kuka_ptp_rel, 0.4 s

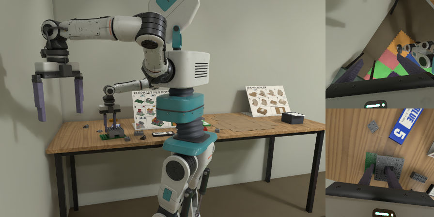R joints 72 -2 -86 54 70 -83 91, 536 16 829, 3 -2 -100, -58 -82 0, 44. L joints 53 130 -55 106 114 -89 -18, 186 597 1091, 0 0 -100, 0 -100 0, 128. Torso joints 400. Base. Camera -468 1055 1257, 50 -85 -20, -86 -51 1

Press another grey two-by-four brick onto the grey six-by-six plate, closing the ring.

R: PTP_REL {A1 2.12, A2 0.82, A3 1.60, A4 1.59, A5 0.91, A6 -2.73, A7 0.04}
R: GRIP(3.7)
